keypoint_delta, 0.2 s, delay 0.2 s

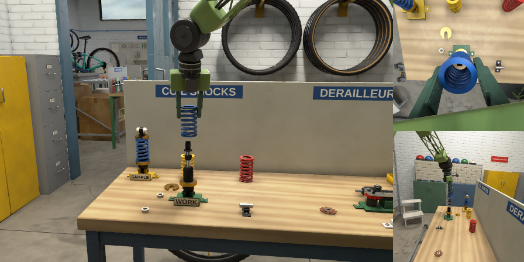R -23 158 945, -3 97 25, 99 -1 14, 50. Base. Camera 429, 0 21 98, 100 0 0

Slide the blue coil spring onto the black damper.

R497505495510500502491500499 B500500500
